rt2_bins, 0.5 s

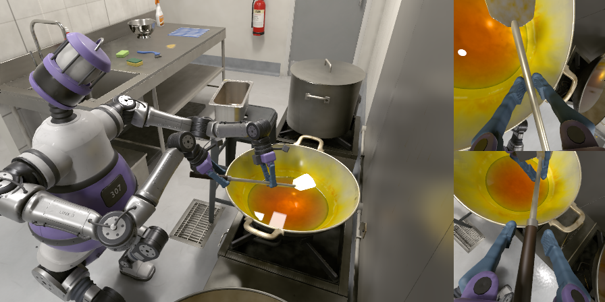R 521 154 477, 52 32 -79, 54 -84 0, 48. L 676 255 416, 37 -30 -88, 60 -65 47, 12. Camera 847 -606 1172, -31 76 -57, 93 37 -1

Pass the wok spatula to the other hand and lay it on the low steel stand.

0 128 128 127 128 127 130 234 128 128 128 128 128 128 255
